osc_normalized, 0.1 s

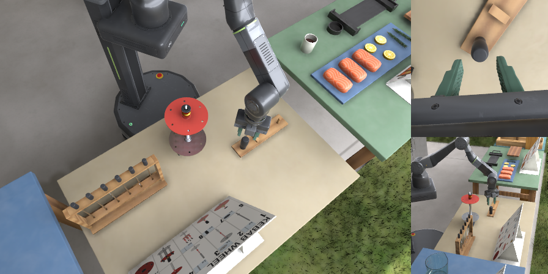R 592 -323 119, -1 1 -100, 100 10 0, 46. Base. Camera 587 -812 1000, -13 43 -89, 93 36 3

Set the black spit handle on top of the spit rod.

[0.001, 0.002, -0.007, 0.000, 0.000, 0.000, 0.16, 0.000, 0.000, 0.000]
